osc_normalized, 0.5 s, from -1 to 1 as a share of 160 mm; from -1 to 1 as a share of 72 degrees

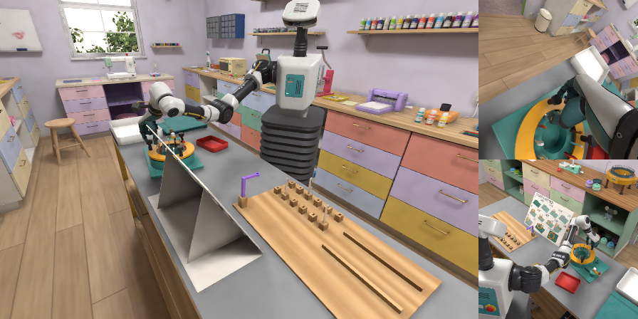R 561 -515 120, 1 7 -100, -21 -98 -7, 27, tips 15 19 124, 14 78 125, 6 43 74, -10 40 66, -21 39 59. Base. Camera 1279 152 504, -83 -31 -46, -35 94 1

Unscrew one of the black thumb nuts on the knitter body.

[-0.011, -0.064, 0.001, -0.036, 0.005, 0.022, 1.00, 0.006, 0.125, -0.033, 0.014, -0.124, -0.032, 0.000, 0.000, -0.027, 0.000, 0.001, -0.028, 0.002, 0.000, -0.025, 0.001, 0.000, 0.001]
